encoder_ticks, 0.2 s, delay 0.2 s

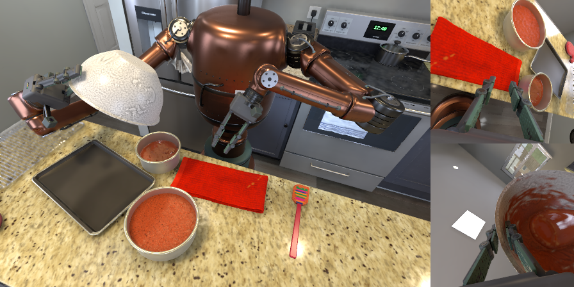R joints 43 42 -6 67 -19 82 50, 611 -278 416, -3 87 50, -59 39 -71, 18. L joints 67 59 -50 133 -113 78 93, 447 54 136, 43 -36 -83, 2 -91 41, 37. Torso joints 424. Camera 1029 175 712, -70 -18 -70, -28 96 4
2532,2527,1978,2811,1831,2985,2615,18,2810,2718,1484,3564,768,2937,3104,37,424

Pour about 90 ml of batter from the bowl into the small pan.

2517,2577,1998,2914,1744,2987,2554,0,2810,2718,1485,3564,768,2937,3104,37,424
